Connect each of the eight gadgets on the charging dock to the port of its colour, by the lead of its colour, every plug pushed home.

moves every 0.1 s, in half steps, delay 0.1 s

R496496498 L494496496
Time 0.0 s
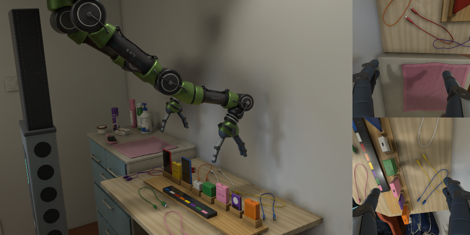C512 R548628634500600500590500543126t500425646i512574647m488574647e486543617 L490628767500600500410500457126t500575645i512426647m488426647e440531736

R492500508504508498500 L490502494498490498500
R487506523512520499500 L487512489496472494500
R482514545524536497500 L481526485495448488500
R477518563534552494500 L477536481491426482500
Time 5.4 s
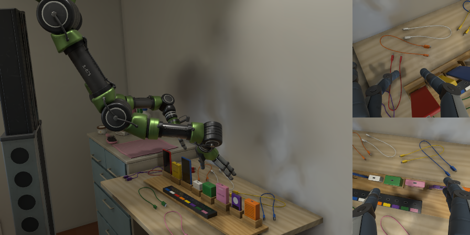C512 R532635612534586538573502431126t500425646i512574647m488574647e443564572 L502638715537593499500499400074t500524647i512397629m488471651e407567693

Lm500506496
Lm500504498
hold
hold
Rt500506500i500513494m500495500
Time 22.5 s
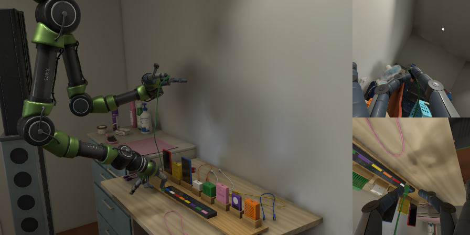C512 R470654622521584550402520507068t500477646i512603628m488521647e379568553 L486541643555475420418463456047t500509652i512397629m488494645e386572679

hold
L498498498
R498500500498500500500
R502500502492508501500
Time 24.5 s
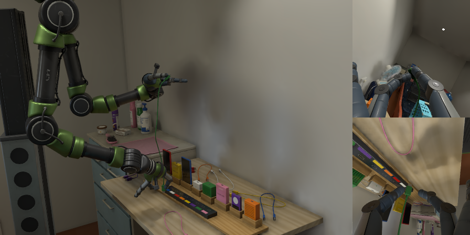C512 R474655621511583555402519491068t500477646i512603628m488521647e381570560 L486541643555475420418463456047t500509652i512397629m488494645e386572679

hold
hold
R499504506498504500500
R502504514496508501500
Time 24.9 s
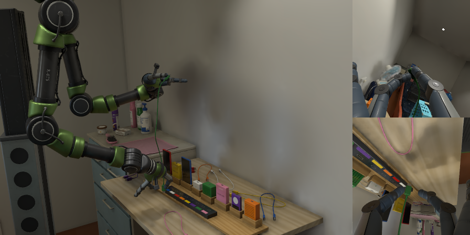C512 R474655621511583554402519491068t500477646i512603628m488521647e381570560 L486541643555475420418463456047t500509652i512397629m488494645e386572679

R503504518496510501500
hold
R501498506500504500500
hold
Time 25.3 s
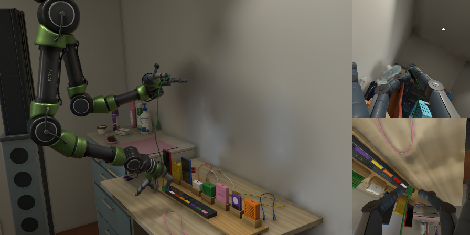C512 R475656624513584552402518495068t500477646i512603628m488521647e383570559 L486541643555475420418463456047t500509652i512397629m488494645e386572679

hold
R498500500
hold
R498500500502500498500
R497500505505500495500
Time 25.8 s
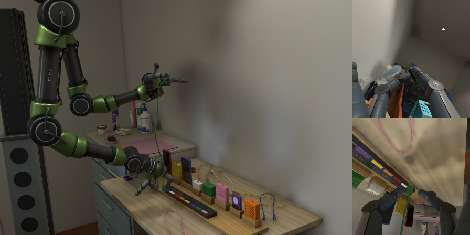C512 R475656624514584553402519495068t500477646i512603628m488521647e383570559 L486541643555475420418463456047t500509652i512397629m488494645e386572679

R497500509508502490500
R498500511510504486500
R499502508507506484500
R501500508504508487500
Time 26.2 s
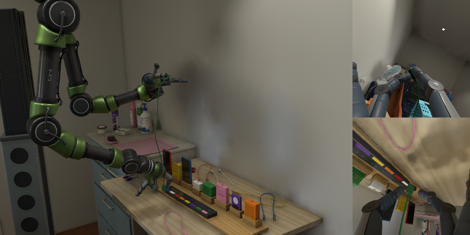C512 R475656625520580556403525498068t500477646i512603628m488521647e383570558 L486541643555475420418463456047t500509652i512397629m488494645e386572679

R501502508498512490500e508500488 Le500500500
R504500510493514495500
R500504510488514502500
R497498509485516509500
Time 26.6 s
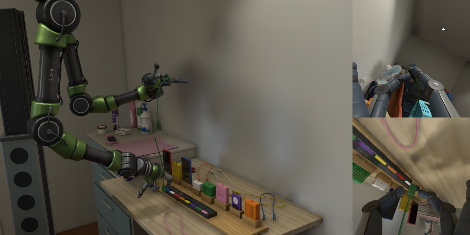C512 R477656627527579555405531503068t500477646i512603628m488521647e385570557 L486541643555475420418463456047t500509652i512397629m488494645e386572679

R493504509483514517500
R492506512483512521500
R494506513488506522500
R498504511
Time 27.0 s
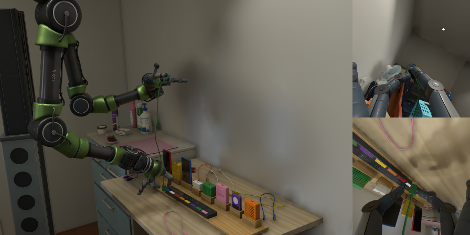C512 R476657628523586546403522508068t500477646i512603628m488521647e388571557 L486541643555475420418463456047t500509652i512397629m488494645e386572679

R500504510
R500502510498498502500
R500502510
hold
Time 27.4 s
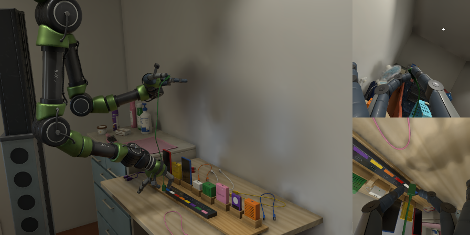C512 R477658630520587545402519508068t500477646i512603628m488521647e390571558 L486541643555475420418463456047t500509652i512397629m488494645e386572679

hold
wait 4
R496498499
hold
hold
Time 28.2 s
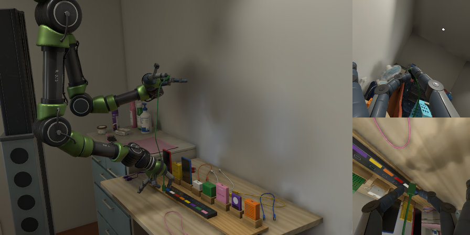C512 R476658630520587545402518507068t500477646i512603628m488521647e390571558 L486541643555475420418463456047t500509652i512397629m488494645e386572679

hold
R500500498504494499500
R502500498508490497500
R501500496508492497500
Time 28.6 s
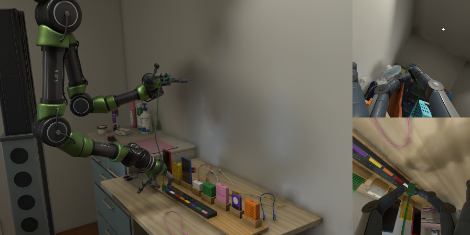C512 R476658630519586547402519505068t500477646i512603628m488521647e389571559 L486541643555475420418463456047t500509652i512397629m488494645e386572679

R500500498506496497500
hold
hold
hold
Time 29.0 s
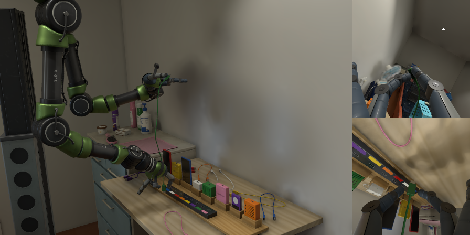C512 R477658630519585549402520504068t500477646i512603628m488521647e389571559 L486541643555475420418463456047t500509652i512397629m488494645e386572679

Rt500509500m500492500
Rm500477491
Rm500477491
Rm500479489
Rt500506498m500479488
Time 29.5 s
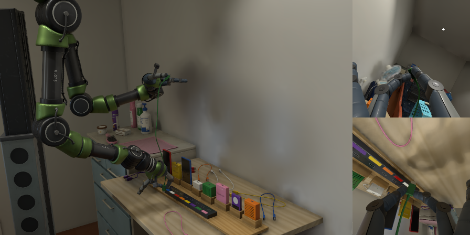C512 R477658630519585549402520504057t500482647i512603628m488507643e389571559 L486541643555475420418463456047t500509652i512397629m488494645e386572679

Rt500512495m500480487
Rt500518493m500480487
Rt500524490m500480487
Rt500528487
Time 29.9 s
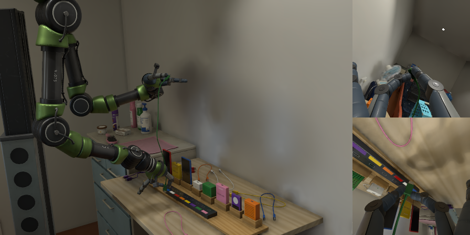C512 R477658630519585549402520504057t500480647i512603628m488504641e389571559 L486541643555475420418463456047t500509652i512397629m488494645e386572679

Rt500531484
hold
hold
hold
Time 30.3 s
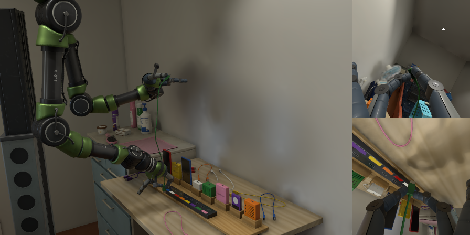C512 R477658630519585549402520504053t500486645i512603628m488510643e389571559 L486541643555475420418463456047t500509652i512397629m488494645e386572679

R505500491498506500500 L502526498499502504500
R515498479496512503500 L507558493496502513500
R534496462493526505500 L520594484491502530500
R548494451491536508500 L532618476486502547500
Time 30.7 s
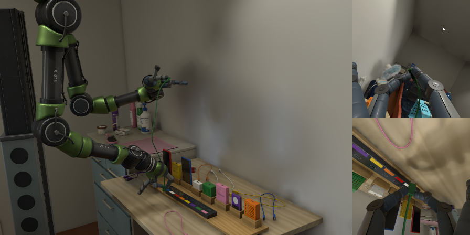C512 R478658628520586547402519508053t500487644i512603628m488511643e389571559 L487547642555476420420459457047t500509652i512397629m488494645e386572678

R554492450491540506500 L544632470482500562500
R553490456490538502500 L549636467481500568500
R549488465489532498500 L549634465484498570500
R544490472487526496500 L547636465484496572500
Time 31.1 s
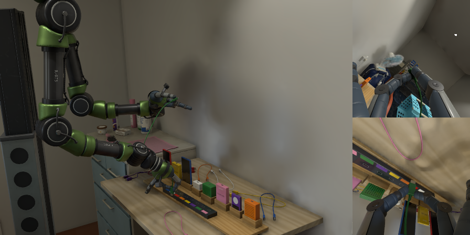C512 R488657620527589537406517528053t500487644i512603628m488511643e392572562 L495570637561488421439429464047t500509652i512397629m488494645e388572678

R540492475487520494500 L543638466486492571500
R537494477486516492500 L542638470488490571500
R534498476486512492500 L540638471490488569500
R534504474488512492500 L540640471492488568500
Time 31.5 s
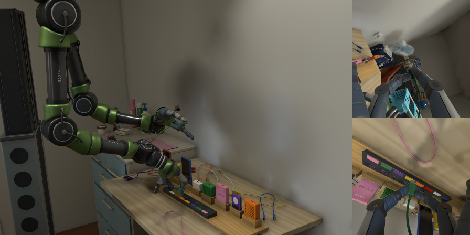C512 R495656615534590527410522538053t500487644i512603628m488511643e395572564 L504594631564508424475408470047t500509652i512397629m488494645e393572677

R536508473490512492500 L539640469494486570500
R540510473494512491500 L539638469494484570500
R545510476498512490500 L535636466496480572500
R547510480503514491500 L532634462499480573500
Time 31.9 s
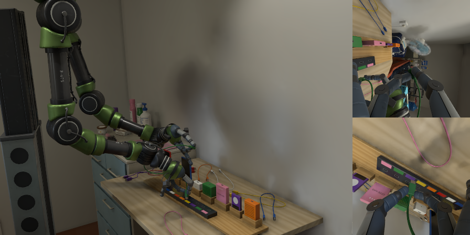C512 R502657611540589520414529543053t500487644i512603628m488511643e400573567 L511619626562530428517405475047t500509652i512397629m488494645e403569675

R550512485509516492500 L524624461502480571500
R550512493513516494500 L516608463505482564500
R540516499513512494500 L507580468504486548500
R527516503511508496500 L500552478504490534500
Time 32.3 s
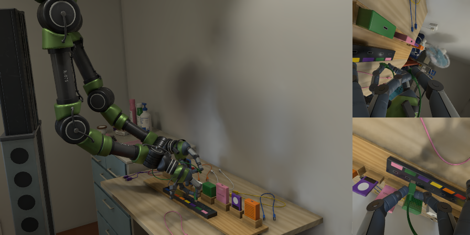C512 R511660608546586521420530552053t500487644i512603628m488511643e406573571 L515640620552554434556420478047t500509652i512397629m488494645e413566671

R513512504 L498526488503494518500
hold
hold
hold
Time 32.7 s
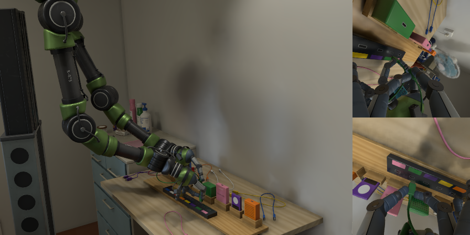C512 R514662609547585523421529555053t500487644i512603628m488511643e409572572 L515646618548561437565427479047t500509652i512397629m488494645e415565669

hold
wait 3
L498496500
hold
hold
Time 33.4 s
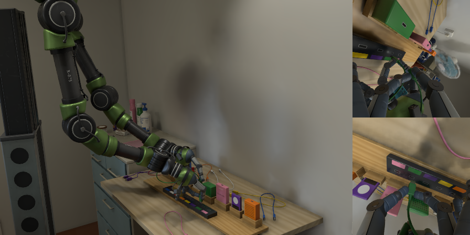C512 R514662609547585523421529555053t500487644i512603628m488511643e409572572 L515645618548561437565427479047t500509652i512397629m488494645e415565669

hold
R507504493510494498500
R512512490518490497500
R510516488518490497500
R503514495
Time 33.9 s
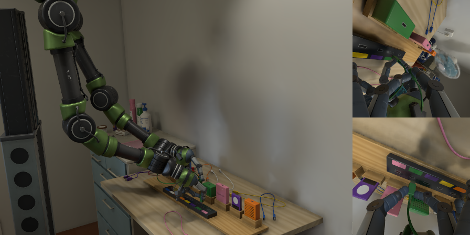C512 R515663608547583530420526554053t500487644i512603628m488511643e410572572 L515645618548561437565427479047t500509652i512397629m488494645e415565669

R500512498
R498508500500498498500
R500506500500492498500 L496498501
R500506500500488500500
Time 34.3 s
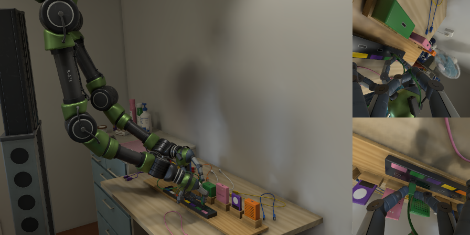C512 R515665608547582533419525553053t500487644i512603628m488511643e410572572 L515645618548561437565427479047t500509652i512397629m488494645e415565669

R498508500500502500500
R496510501500518500500
R496510501500516500500
R496512501498502500500t500498502
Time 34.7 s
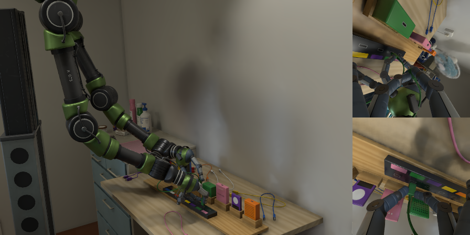C512 R516666608548581533420525555053t500487644i512603628m488511643e412572573 L515645618548561437565427479047t500509652i512397629m488494645e415565669

R498510498498494500500t500496504
Rt500497504
Rt500506501
Rt500516496
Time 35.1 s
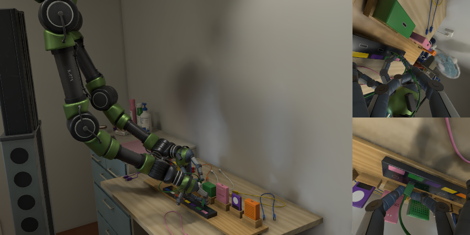C512 R515667608548581533419526553060t500476649i512603628m488502640e412572573 L515645618549561437565427479047t500509652i512397629m488494645e415565670

Rt500525490
hold
Rt500511494
Rt500515492
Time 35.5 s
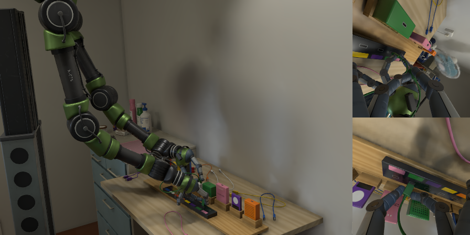C512 R516667608548581533419526553057t500480648i512603628m488505640e413572573 L515645618548561437565427479047t500509652i512397629m488494645e415565670

Rt500519490
Rt500526487
Rt500531485
R497502494
